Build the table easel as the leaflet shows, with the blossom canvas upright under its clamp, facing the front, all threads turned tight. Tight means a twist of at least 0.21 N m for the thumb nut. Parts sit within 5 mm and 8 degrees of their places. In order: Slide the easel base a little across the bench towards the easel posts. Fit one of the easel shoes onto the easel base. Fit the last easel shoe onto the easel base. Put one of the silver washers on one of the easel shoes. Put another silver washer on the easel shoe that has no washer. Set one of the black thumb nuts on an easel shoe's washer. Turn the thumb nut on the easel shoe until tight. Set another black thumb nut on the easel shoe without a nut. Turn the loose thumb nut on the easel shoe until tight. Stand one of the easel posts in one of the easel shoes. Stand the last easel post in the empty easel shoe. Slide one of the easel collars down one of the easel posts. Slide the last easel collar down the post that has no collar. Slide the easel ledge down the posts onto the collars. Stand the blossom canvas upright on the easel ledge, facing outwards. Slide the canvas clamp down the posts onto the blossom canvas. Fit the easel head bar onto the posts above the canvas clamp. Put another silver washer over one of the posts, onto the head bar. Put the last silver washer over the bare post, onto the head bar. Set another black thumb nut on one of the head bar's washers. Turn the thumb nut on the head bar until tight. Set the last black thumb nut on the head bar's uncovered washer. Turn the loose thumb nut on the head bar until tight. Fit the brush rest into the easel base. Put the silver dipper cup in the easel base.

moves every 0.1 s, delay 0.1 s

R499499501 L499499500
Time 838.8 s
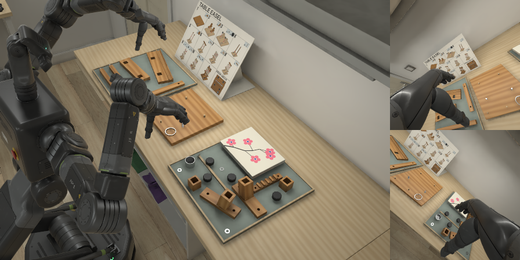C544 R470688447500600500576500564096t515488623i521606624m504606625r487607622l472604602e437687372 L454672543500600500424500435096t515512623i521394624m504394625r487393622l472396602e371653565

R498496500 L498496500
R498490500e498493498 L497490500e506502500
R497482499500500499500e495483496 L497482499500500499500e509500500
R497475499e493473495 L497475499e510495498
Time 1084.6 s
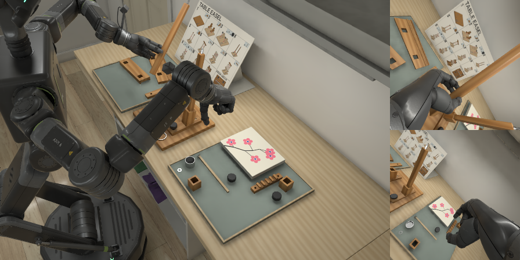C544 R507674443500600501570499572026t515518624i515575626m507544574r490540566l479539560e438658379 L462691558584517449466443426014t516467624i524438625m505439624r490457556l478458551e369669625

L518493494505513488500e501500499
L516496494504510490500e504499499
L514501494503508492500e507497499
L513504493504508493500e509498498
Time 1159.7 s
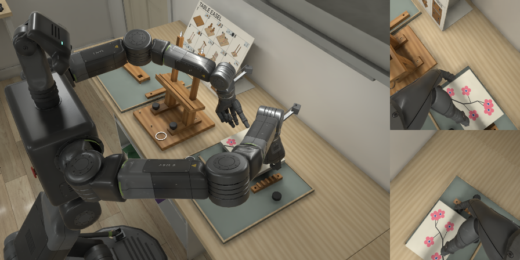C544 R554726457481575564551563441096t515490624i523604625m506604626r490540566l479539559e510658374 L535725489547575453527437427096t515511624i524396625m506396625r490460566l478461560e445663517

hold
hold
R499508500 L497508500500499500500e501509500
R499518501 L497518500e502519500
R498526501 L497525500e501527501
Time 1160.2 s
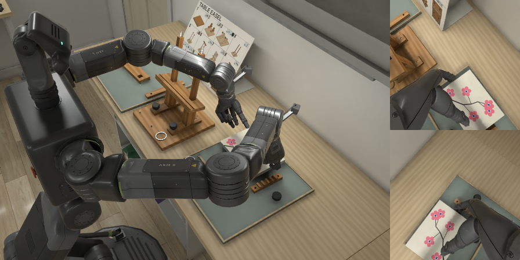C544 R554727457481575564551563441096t515490624i523604625m506604626r490540566l479539559e510658375 L535727489547575454528438427096t515511624i524396625m506396625r490460566l478461560e445663518

R498525502 L499524500e501527499
R497518502 L499518499e502521497
R496509504 L500510496e502514495
R495502505 L501503494e503510493
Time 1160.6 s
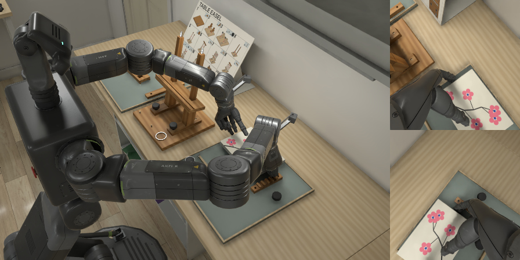C544 R553736458481575564551563441096t515490624i523604625m506604626r490540566l479539559e511662376 L535736489547575454528437427096t515511624i524396625m506396625r490460566l478461560e445672518

R495500505 L502500494e503508492
R496499504
hold
hold
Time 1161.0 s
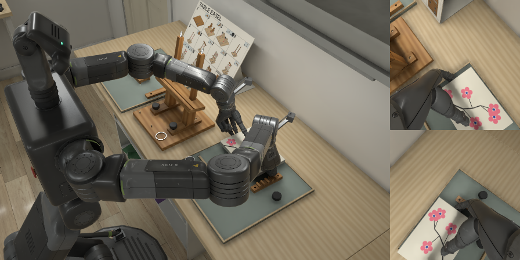C544 R552736460481575563551563441096t515490624i524605624m507606625r490540566l479539559e511662377 L536736487547575454528438427096t515511624i524395624m506394625r490460566l478461560e446675516

Rm500498500
Ri500498501
Rm499497500 Li500502501m500502500
hold
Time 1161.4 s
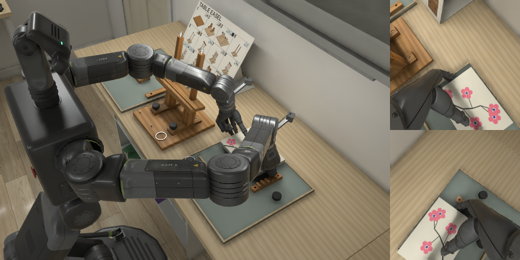C544 R552736460481575563551562441096t515490624i524605624m507605625r490540566l479539559e511662378 L536736487547575454529438427096t515511624i524395625m506395625r490460566l478461560e446675516

L499499498m500503501
R497499503i500497501 L500499497i500502501m500503501
Rm499497501
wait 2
Rm499496501 Li499503501
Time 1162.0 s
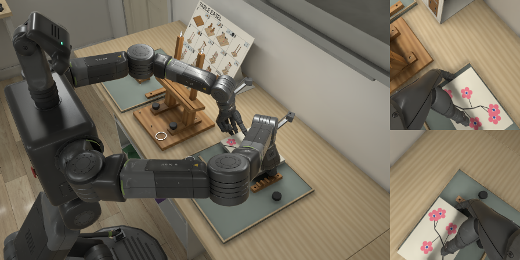C544 R552736460481575563551562441096t515490624i524605624m506606625r490540566l479539559e511662378 L536737487547576454529438427096t515511624i524395625m506395625r490460566l478461560e446675515

Ri501496501
Rm499495501 Lm500504500
Li500504501
Ri500496502 Lm500504501
R496499504 L500498496
hold
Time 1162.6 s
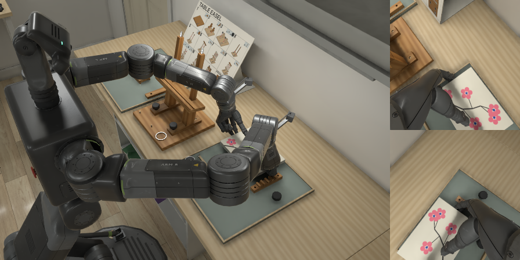C544 R553737460481575563551562441096t515490624i524605625m506605625r490540566l479539559e511662378 L536737487547576455529438427096t515511624i524395625m506395625r490460566l478461560e446675515

Ri500496501 L501498495m500505501
Rm500495501
Li500505502
hold
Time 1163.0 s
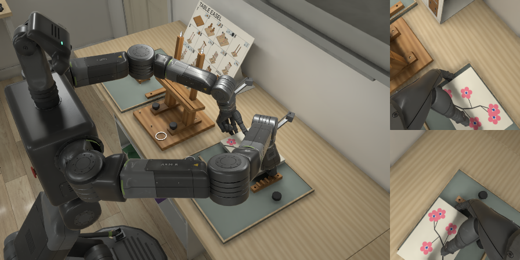C544 R553737460482576563551562440096t515490624i524604625m506605625r490540566l479539559e511662378 L536737487547576455529439427096t515511624i524394624m506394625r490460566l478461560e447675515

Rm499495501 Li500506502m501507501
hold
Li500506502
R495495505 L500495496i500507502m500507501
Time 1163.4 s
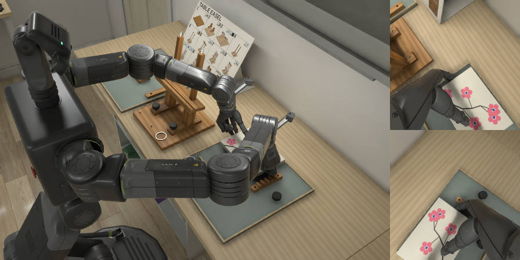C544 R553737460482576563551562440096t515490624i524603625m506604625r490540566l479539559e511662378 L536737487547576455529439427096t515511624i524395624m507394625r490460566l478461560e447675515

R495488505 L500488496m500508501
R495480505i499498501 L500480496
R495473504 L499474495
R493467503i500497501 L497467493i499507502
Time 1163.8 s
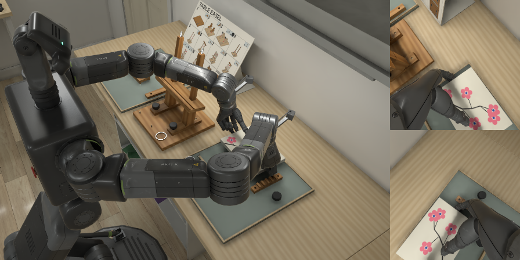C544 R552734460482576563551562440096t515490624i524604625m506604625r490540566l479539559e511661378 L536733487547576455529439427096t515511624i524395625m507395625r490460566l478461560e446673515

R491459501502499500500 L494459492499501498500m500508502
R487452498503499498500 L490453489500501496500
R482450495505499495500m501494501e492479476 L485451487502501493500i499508502
R477453492507499492500e490481470 L481453484504501490500
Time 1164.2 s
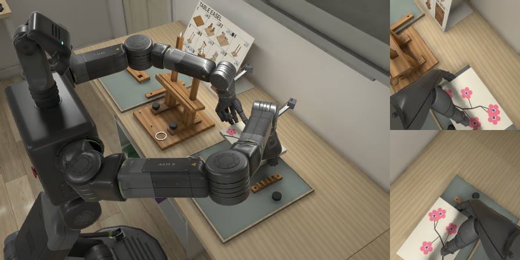C544 R551720459483575563552562441096t515490624i523605625m506606625r490540566l479539559e510656374 L534720486548576456528439426096t515511624i524396625m507395625r490460566l478461560e445666518

R475457491509499489500i500495502e488485465 L478457483506501487500i499508502m499508501
R474461491510499488500m500493501e487490464 L478462482507501486500i499509502
R474464491510499487500 L478465482507501485500
R474466491510499487500i500494502 L478467482507501485500i500510502m500507501
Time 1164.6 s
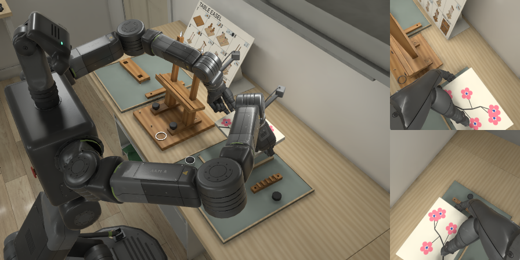C544 R544704454493572570560559446096t515490624i524606624m506606625r490540566l479539559e505649361 L527704482558572462520442421096t515511624i523397625m506396626r490460566l478461560e440656524

R473465490510499487500i500493502m500492501 L478465482506501485500i500510502
R475466491509498488500m500491501 L480466483505502488500i500511503
R479469494507498491500i500492502 L483470485504502491500i499512503m501506501
R485477498505498495500m500490501 L489479489502502494500
